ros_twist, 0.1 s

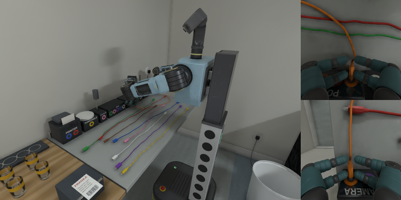R 510 -388 20, -2 1 -100, -1 100 1, 12, tips 19 -14 109, 19 14 109, -19 14 109, -19 -14 109. L 509 -3 19, 2 0 -100, -2 100 0, 11, tips 19 14 108, 19 -13 109, -19 -14 109, -19 14 109. Base. Camera -189 885 566, 47 -79 -40, -85 -52 2

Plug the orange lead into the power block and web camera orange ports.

right_twist: {linear: {x: 0.000, y: 0.000, z: 0.000}, angular: {x: 0.00, y: 0.00, z: 0.00}}
right_gripper: {position: 0.013}
right_thumb: {thumb_x: 0.000, thumb_y: 0.000, thumb_z: 0.000}
right_index: {index_x: 0.000, index_y: 0.000, index_z: 0.000}
right_middle: {middle_x: 0.000, middle_y: 0.000, middle_z: 0.000}
right_ring: {ring_x: 0.000, ring_y: 0.000, ring_z: 0.000}
left_twist: {linear: {x: -0.003, y: 0.000, z: 0.002}, angular: {x: 0.00, y: 0.00, z: 0.00}}
left_gripper: {position: 0.016}
left_thumb: {thumb_x: 0.000, thumb_y: 0.000, thumb_z: 0.000}
left_index: {index_x: 0.000, index_y: 0.000, index_z: 0.000}
left_middle: {middle_x: 0.000, middle_y: 0.000, middle_z: 0.000}
left_ring: {ring_x: 0.000, ring_y: 0.000, ring_z: 0.000}
cmd_vel: {linear: {x: 0.000, y: 0.000}, angular: {z: 0.00}}
